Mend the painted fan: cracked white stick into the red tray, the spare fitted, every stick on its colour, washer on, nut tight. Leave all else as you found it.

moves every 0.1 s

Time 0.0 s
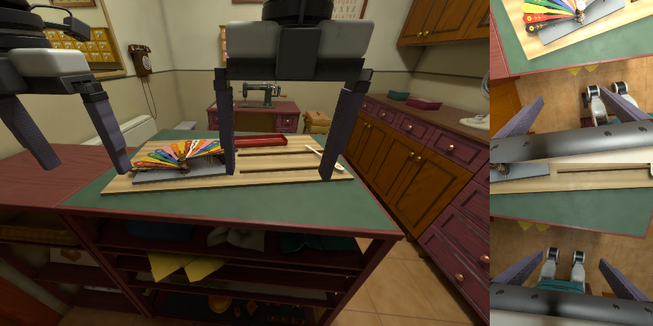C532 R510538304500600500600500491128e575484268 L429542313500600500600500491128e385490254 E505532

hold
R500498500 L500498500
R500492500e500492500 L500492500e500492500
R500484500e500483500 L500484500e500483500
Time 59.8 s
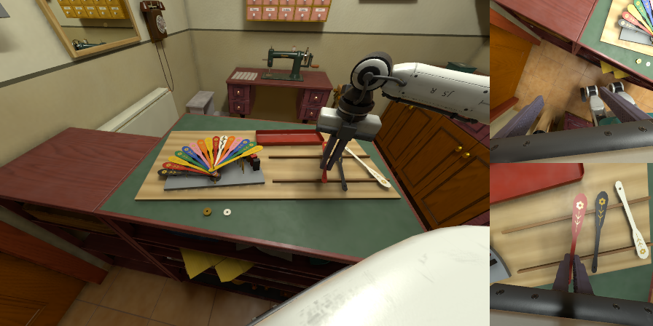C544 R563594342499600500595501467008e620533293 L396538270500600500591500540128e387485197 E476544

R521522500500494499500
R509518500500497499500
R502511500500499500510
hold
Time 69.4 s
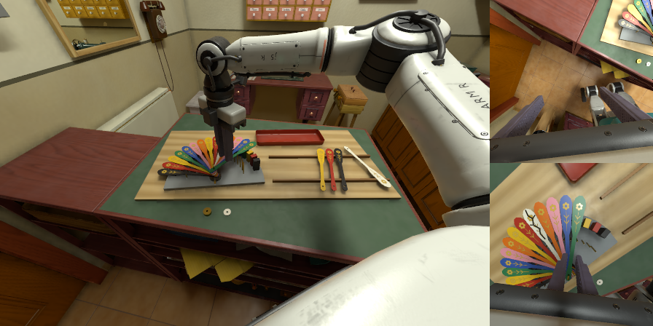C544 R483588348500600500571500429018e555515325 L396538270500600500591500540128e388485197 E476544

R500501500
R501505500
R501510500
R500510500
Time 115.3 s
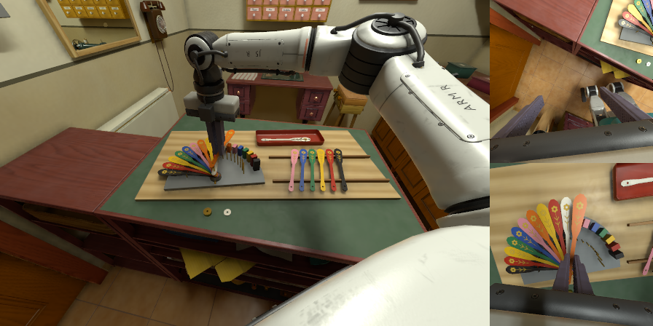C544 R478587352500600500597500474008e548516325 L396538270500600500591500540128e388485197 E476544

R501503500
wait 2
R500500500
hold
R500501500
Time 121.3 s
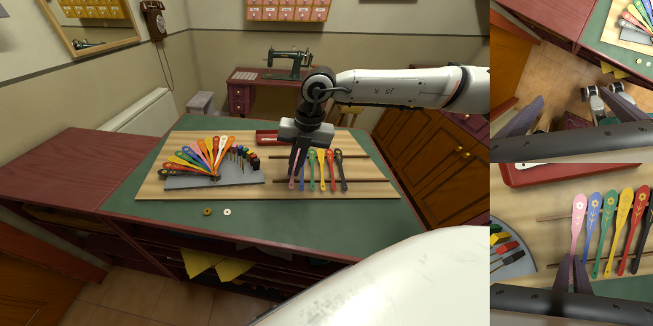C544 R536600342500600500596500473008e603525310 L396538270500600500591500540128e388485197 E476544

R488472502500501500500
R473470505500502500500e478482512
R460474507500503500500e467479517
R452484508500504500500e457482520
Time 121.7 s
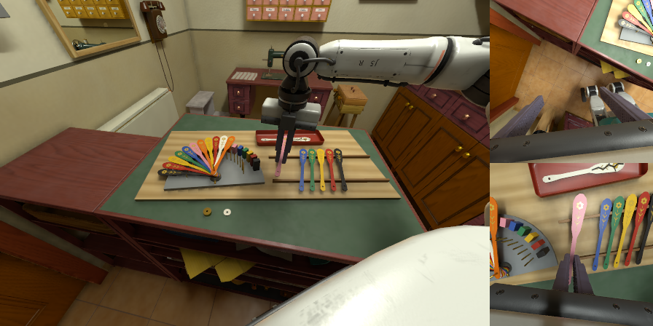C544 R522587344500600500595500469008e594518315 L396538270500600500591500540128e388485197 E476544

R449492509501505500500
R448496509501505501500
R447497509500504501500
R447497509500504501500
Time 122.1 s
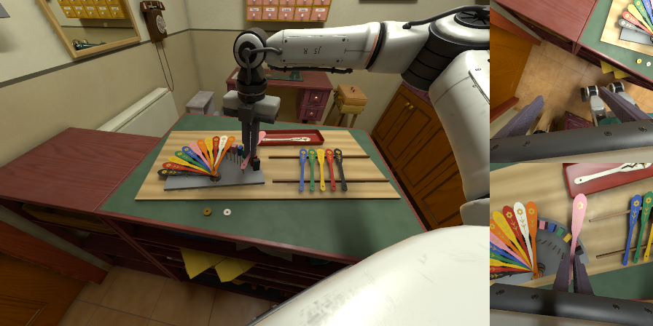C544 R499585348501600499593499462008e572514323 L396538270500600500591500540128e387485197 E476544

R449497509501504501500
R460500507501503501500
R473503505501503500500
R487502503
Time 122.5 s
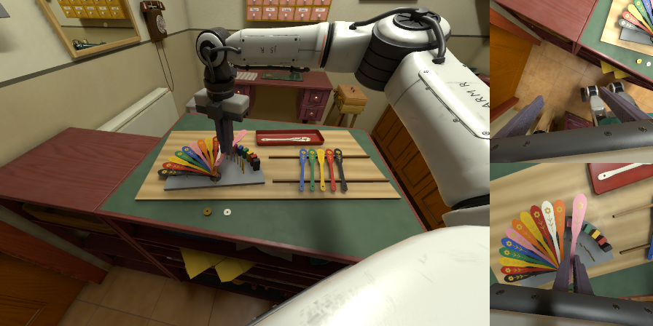C544 R483585351501600500591499458008e554515325 L396538270500600500591500540128e388485197 E476544

hold
hold
R501500500500500501500
R500500500
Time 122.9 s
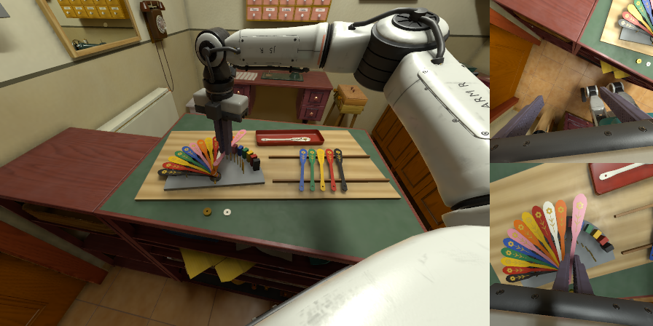C544 R483585351500600500591500458008e554515325 L396538270500600500591500540128e388485197 E476544

R499501500
R494502500
R489504500e488499499
R492504500
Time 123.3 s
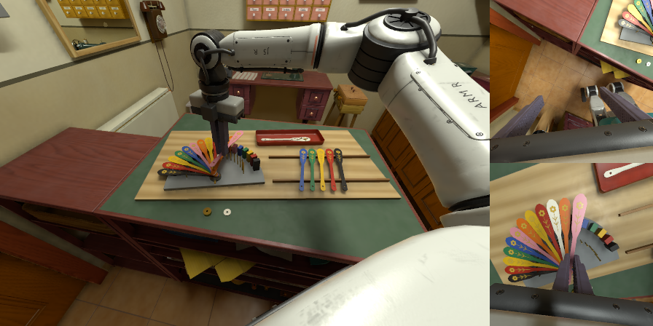C544 R481586351500600500591500458008e551515325 L396538270500600500591500540128e387485197 E476544

R497503500
R500503500
R500503500
hold
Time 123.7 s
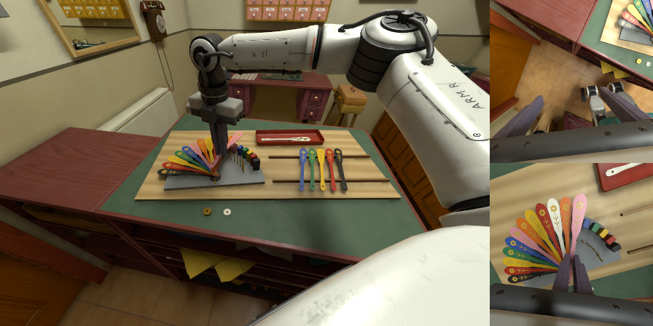C544 R480587351500600500591500458008e550515325 L396538270500600500591500540128e388485197 E476544

hold
hold
R500504500
R500508500
R501508500
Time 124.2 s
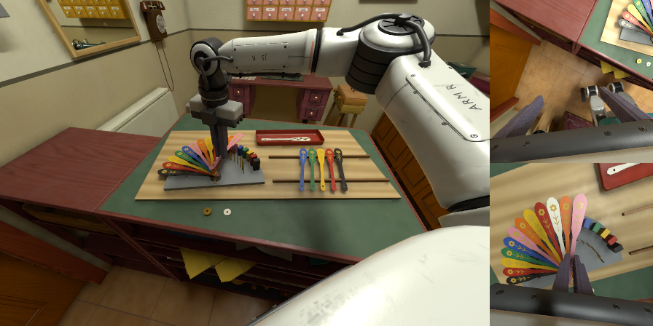C544 R480589351500600500591500458008e550516325 L396538270500600500591500540128e388485197 E476544

R501505500
hold
hold
hold
R500504500
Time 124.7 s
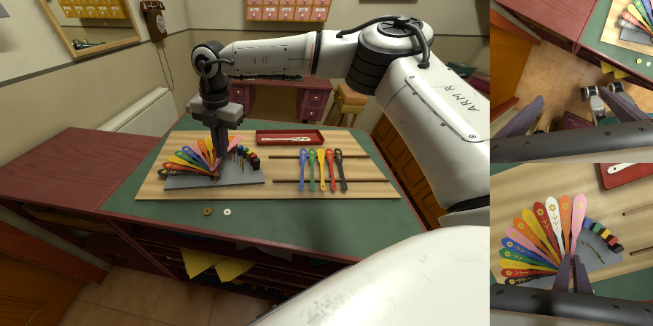C544 R480590351500600500591500458008e551516325 L396538270500600500591500540128e388485197 E476544

R500508500
R500508500
R500505501500500500510
hold
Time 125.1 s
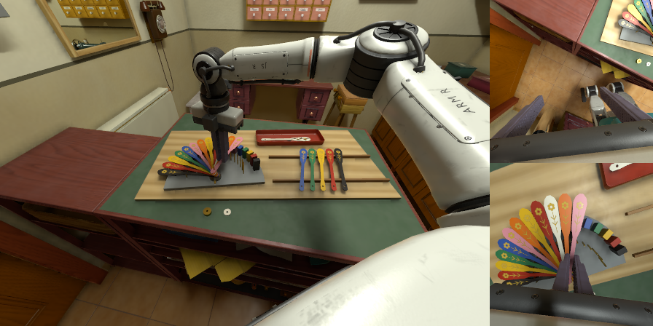C544 R480593351500600500591500458008e551518325 L396538270500600500591500540128e388485197 E476544

hold
hold
hold
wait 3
R500496499
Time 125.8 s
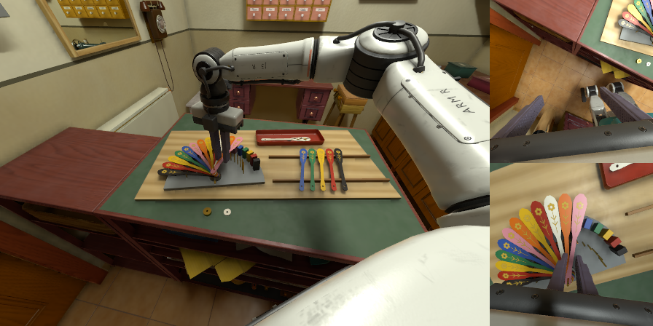C544 R480593351500600500591500458018e550518325 L396538270500600500591500540128e388485197 E476544

R501492499
R508486499500499500500
R519482498500498500500
R535487496500498500500
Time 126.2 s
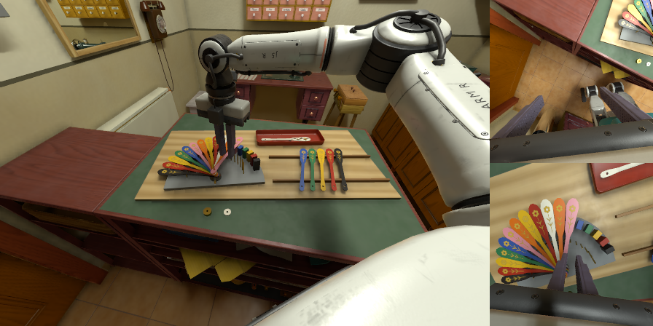C544 R486587350500600500591500459018e555515325 L396538270500600500591500540128e388485197 E476544

R546496494500497500500
R551500493500496500500e551498492
R552500493500496500500
R552500493499497499500
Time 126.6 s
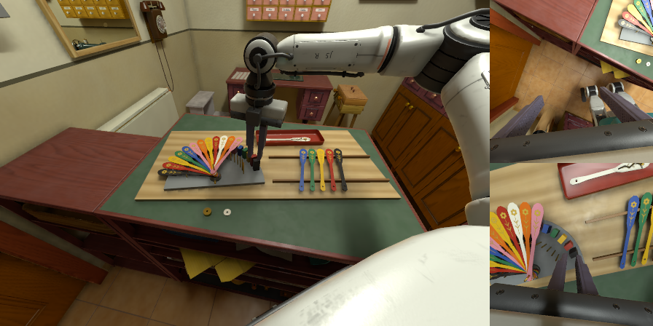C544 R509587347499600501593501465018e577515322 L396538270500600500591500540128e387485197 E476544

R552501493499497499500
R552503493499496499500
R551507493500496499500
R547516493500497499500
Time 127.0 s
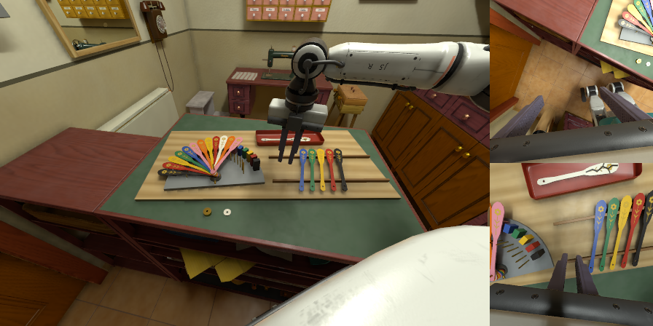C544 R531589344499600501595501470018e598520313 L396538270500600500591500540128e387486197 E476544

R543523494499497499500
R533522496
R522516497500498499500e515508488
R510509498e507502494
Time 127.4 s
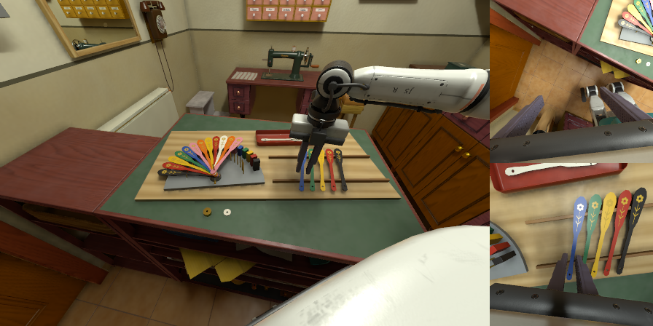C544 R544598342500600500596500473018e609527305 L396538270500600500591500540128e387486197 E476544

R503503500500500500500e502500498
hold
hold
R500505500
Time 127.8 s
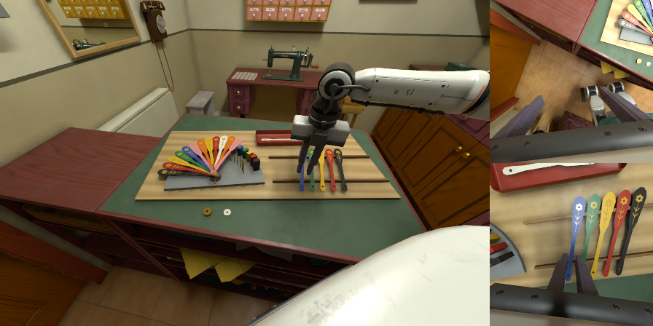C544 R544598342500600500596500473018e610527305 L396538270500600500591500540128e387485197 E476544

R500510500
R500510500
R500506501
R500503500
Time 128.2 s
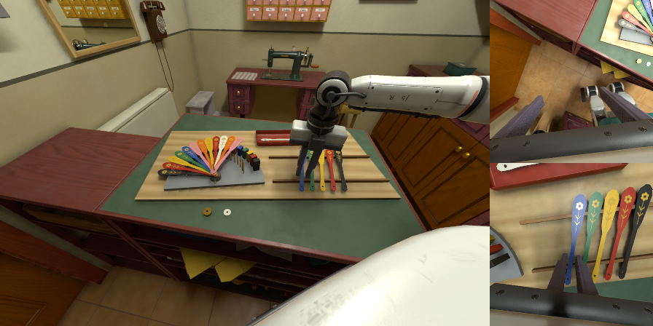C544 R544602342500600500596500473018e609528305 L396538270500600500591500540128e387485197 E476544

R500501500
hold
R500500500500501500482
hold
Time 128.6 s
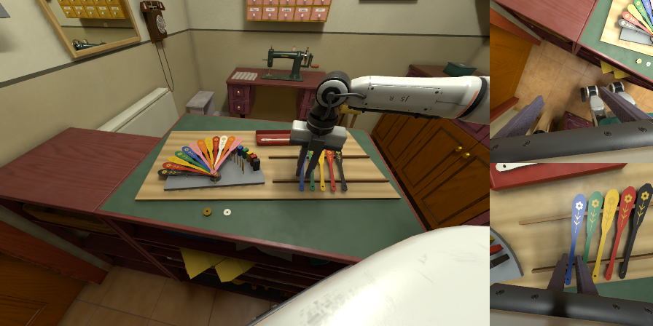C544 R544602342500600500596500472018e609528305 L396538270500600500591500540128e387485197 E476544

hold
hold
hold
hold
R500496500
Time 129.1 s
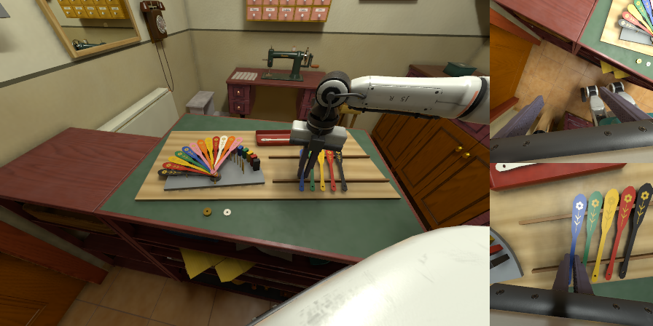C544 R544602342500600500596500472008e609528305 L396538270500600500591500540128e387485197 E476544

R499490500
R495482501
R488477502500502500500
R474476503500504500500
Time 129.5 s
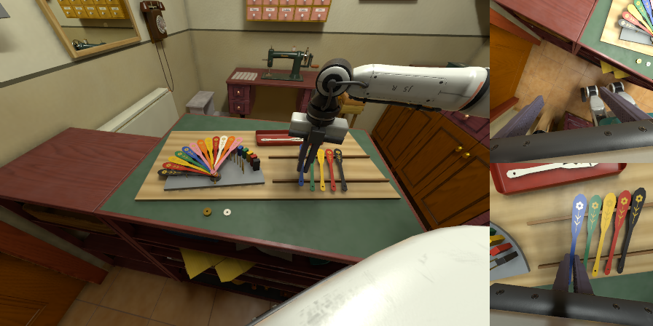C544 R542595343500600500596501471008e608526306 L396538270500600500591500540128e387485197 E476544

R462478505500506499500e469480521
R455482506500507500500e462478522
R452487506500507500500
R452492506500508501500
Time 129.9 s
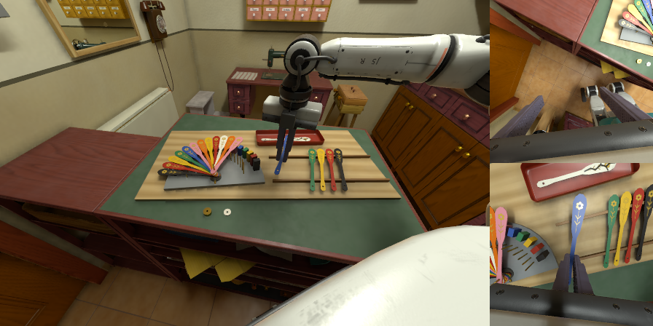C544 R523586345501600500592499461008e592517316 L396538270500600500591500540128e388485197 E476544

R452496506500508501500
R452497507500508501500
R452497506501507501500
R452497506501507501500
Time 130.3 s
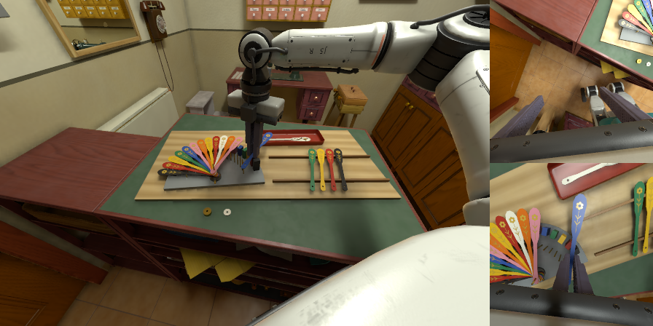C544 R502585348500600500587500450008e572514322 L396538270500600500591500540128e388485197 E476544

R455498506501507500500e455494505
R465500505500506500500
R477502503500504501500
R489503501
